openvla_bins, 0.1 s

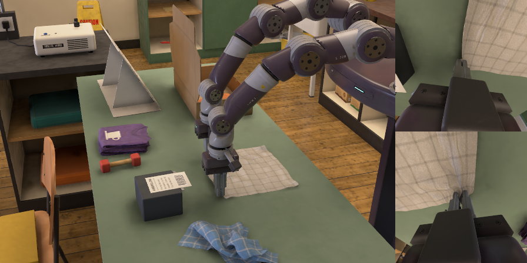R 43 73 1584, 1 88 47, -97 12 -21, 10. L 64 170 1381, 1 89 46, 97 -11 20, 1. Base. Camera 815, -1 -89 -47

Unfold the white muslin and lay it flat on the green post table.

127 128 127 128 128 128 42 128 128 128 128 128 128 0 128 128 128
